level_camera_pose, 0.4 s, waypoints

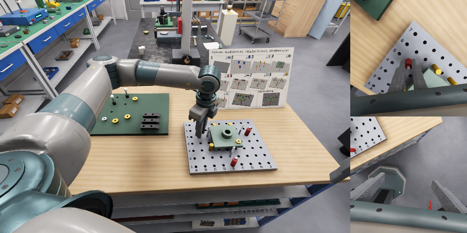R 428 359 126, 0 100 0, 86 0 -51, 128. L 105 529 432, 0 100 0, 63 0 78, 16. Base. Head 31 45. Camera 582, 0 71 71, 100 0 0
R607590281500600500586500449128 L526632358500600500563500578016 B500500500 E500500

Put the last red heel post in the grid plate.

R607590282500600500586500449128 L526632358500600500563500578028 E499500
